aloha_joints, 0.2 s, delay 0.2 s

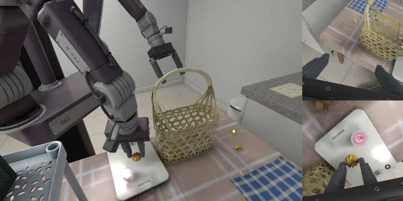R joints -10 35 115 22 32 -123, 387 -73 85, -5 20 -98, -91 -40 -3, 32. L joints 34 5 136 62 33 -113, 401 266 218, 53 -22 -82, -43 -90 -4, 110. Torso joints 612. Camera 596 -344 474, -39 77 -51, 90 42 -7
[0.590, 0.095, 2.381, 1.083, 0.568, -1.966, 1.00, -0.181, 0.615, 2.008, 0.390, 0.567, -2.144, 0.29, 0.612]

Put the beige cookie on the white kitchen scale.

[0.590, 0.095, 2.382, 1.085, 0.568, -1.968, 1.00, -0.199, 0.733, 2.048, 0.501, 0.421, -2.246, 0.26, 0.612]
